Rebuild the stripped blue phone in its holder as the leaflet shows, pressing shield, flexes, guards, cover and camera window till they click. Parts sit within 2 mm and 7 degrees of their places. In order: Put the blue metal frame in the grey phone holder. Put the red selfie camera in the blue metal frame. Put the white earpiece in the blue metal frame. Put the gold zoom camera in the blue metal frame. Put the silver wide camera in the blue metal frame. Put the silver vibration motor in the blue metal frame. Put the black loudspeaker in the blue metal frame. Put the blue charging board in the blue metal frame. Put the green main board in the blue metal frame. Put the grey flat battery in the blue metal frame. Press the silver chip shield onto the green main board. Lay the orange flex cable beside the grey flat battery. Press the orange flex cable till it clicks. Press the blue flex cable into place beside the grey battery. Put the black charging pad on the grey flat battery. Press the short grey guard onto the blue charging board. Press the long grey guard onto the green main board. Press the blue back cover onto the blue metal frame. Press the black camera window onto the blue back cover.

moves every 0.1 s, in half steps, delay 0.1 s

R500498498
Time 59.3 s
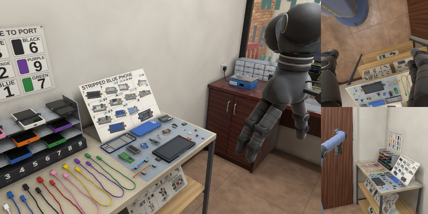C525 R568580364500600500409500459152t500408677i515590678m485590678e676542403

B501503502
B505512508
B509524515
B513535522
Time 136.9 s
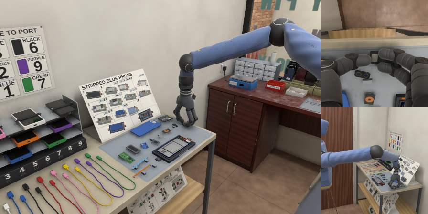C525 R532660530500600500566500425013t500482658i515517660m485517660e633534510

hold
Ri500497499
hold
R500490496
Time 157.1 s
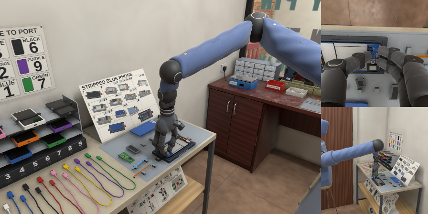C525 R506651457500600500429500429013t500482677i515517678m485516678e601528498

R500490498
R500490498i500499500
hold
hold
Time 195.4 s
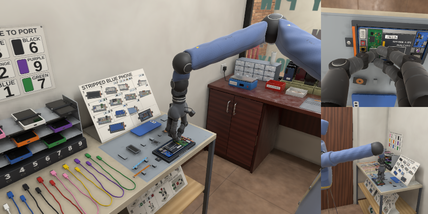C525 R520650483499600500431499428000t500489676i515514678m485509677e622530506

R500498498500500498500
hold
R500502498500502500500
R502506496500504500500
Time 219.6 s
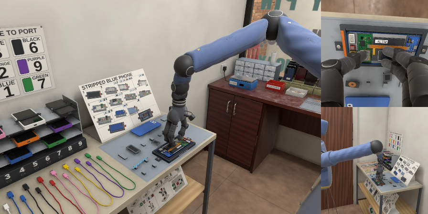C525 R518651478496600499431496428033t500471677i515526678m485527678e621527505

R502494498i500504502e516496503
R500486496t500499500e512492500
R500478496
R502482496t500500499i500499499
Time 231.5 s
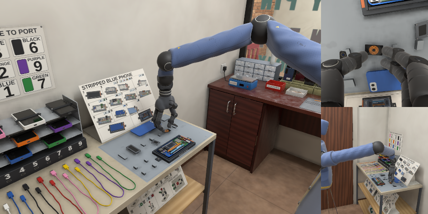C525 R505653511500600500419500442029t500474676i515525678m485525678e609532503

R500504496
hold
R500500498
hold
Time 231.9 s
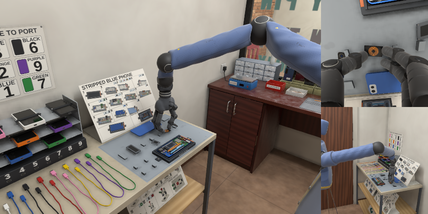C525 R505655511500600500419500442029t500474676i515525678m485525678e609532503

hold
Rt500499500
hold
Rt500504500i500496500m500496500
Rm500495500
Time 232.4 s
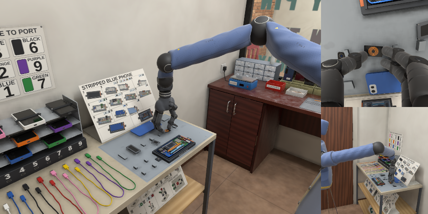C525 R505655511500600500419500442028t500474676i515524678m485524678e609532503

Rt500504500i500495500m500495500
Rt500504500i500495500m500495500
Rt500501500i500499500m500499500
Rt500501500i500499500m500499500
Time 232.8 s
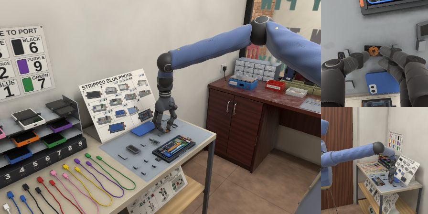C525 R505655511500600500419500442019t500478677i515520678m485519678e609532503

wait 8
R500496496
R500494496
R500490498
R500482496e500494498
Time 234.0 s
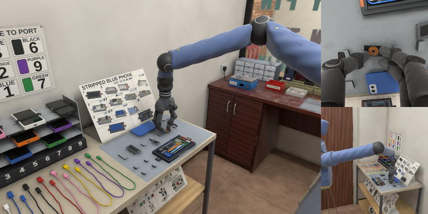C525 R505654511500600500419500442019t500478677i515520678m485519678e609532503

R501476484500498500500e502486496
R503472466500496500500e504484496
R504472440500494500500e506484496
R507478418500490500500e504486496
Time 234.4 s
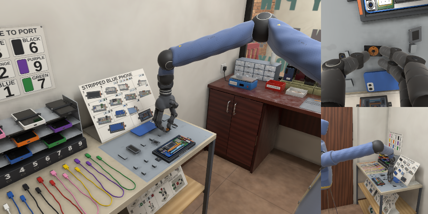C525 R506649504500600500420500440019t500478677i515520678m485519678e610527502

R510486400500488500500e500490496
R510492394498488500500e496494496
R508500398498488500500
R508502410498490500500
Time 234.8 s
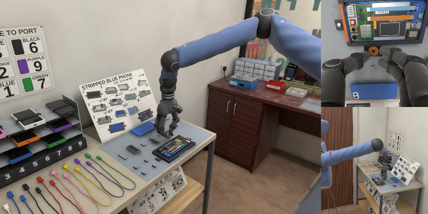C525 R508648483500600500426500433019t500478677i515520678m485519678e611525501

R507504432498494498500
R504502458498496498500
R501500480
R500498492
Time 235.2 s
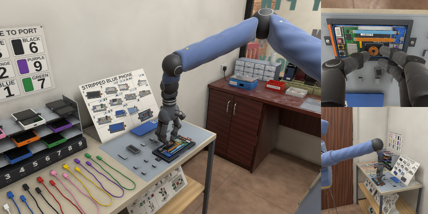C525 R509649474500600500428500430019t500478677i515520678m485519678e609525500

hold
hold
R500502498500498502500
R502506498
R502508498502500502500
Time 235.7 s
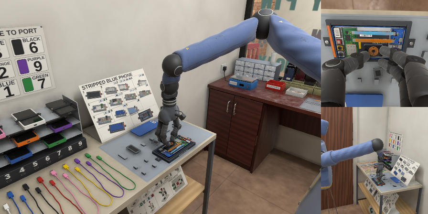C525 R509650473500600499429499430019t500478677i515520678m485519678e609526501

R500506496
hold
R500500496
hold
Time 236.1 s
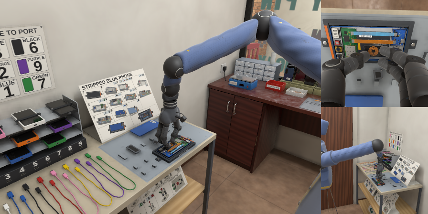C525 R510651473499600500429499430019t500478677i515520678m485519678e609527501

R500498498
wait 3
R500498500
hold
hold
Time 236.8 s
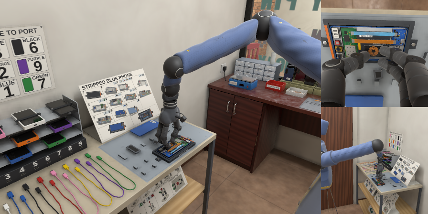C525 R510651474499600500429499430019t500478676i515520678m485519678e609527501

hold
Ri500500499
Rt500498500i500502500m500503500
Rt500496500i500504500m500505500
Rt500495500i500505500m500506500
Rt500496500
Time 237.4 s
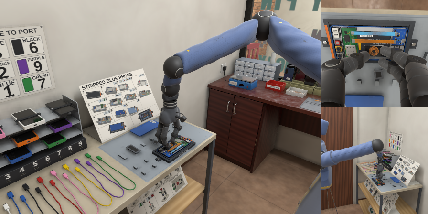C525 R510651474499600500429499430023t500476676i515522678m485522678e609527501

Rt500497500i500502500
Rt500498500
hold
R500496496
R500494496t500499501
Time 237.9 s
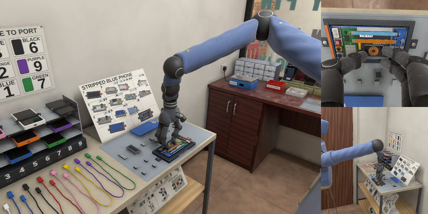C525 R510651474499600500429499430030t500473676i515525678m485525678e609527501

R498492498t500500501
R498490498t500501500
R500490498
Re498496498
